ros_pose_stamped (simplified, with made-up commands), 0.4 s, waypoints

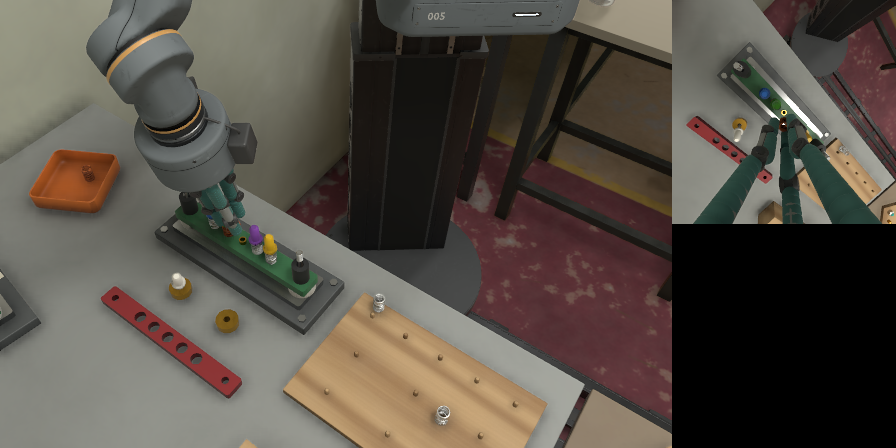R 412 -317 117, -16 13 -98, -77 60 21, 15. Base. Camera 940 -192 737, -64 2 -77, 3 100 0
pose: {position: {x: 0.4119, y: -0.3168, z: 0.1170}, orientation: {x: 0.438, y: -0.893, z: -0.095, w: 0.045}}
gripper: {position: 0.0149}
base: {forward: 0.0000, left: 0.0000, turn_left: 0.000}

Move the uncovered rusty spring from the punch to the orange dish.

pose: {position: {x: 0.3943, y: -0.3552, z: 0.1458}, orientation: {x: 0.437, y: -0.895, z: -0.084, w: 0.040}}
gripper: {position: 0.0114}
base: {forward: 0.0001, left: 0.0001, turn_left: 0.000}
